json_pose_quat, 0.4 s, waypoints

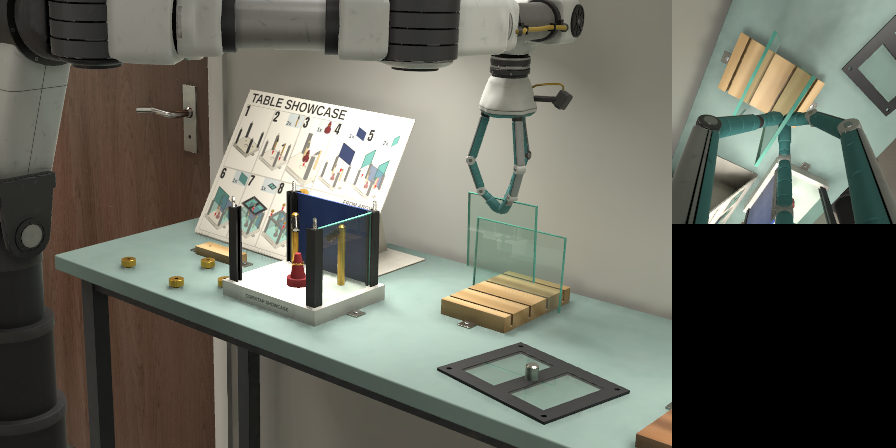R 622 -413 177, 0 0 -100, -100 0 0, 0, tips 0 -8 198, 3 3 199, -4 3 198. Base. Camera -795 -1332 637, 72 64 -28, 67 -74 1
{"arm": {"position": [0.622, -0.413, 0.177], "rotation": [0.000, -0.706, 0.708, 0.000], "gripper": 0.000, "thumb": [0.000, -0.008, 0.198], "index": [0.003, 0.003, 0.199], "middle": [-0.004, 0.003, 0.198]}, "base": [0.000, 0.000, 0.000]}

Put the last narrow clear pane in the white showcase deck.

{"arm": {"position": [0.605, -0.373, 0.264], "rotation": [-0.004, -0.764, 0.645, 0.004], "gripper": 0.040, "thumb": [0.000, 0.018, 0.187], "index": [-0.027, -0.016, 0.180], "middle": [0.027, -0.015, 0.181]}}
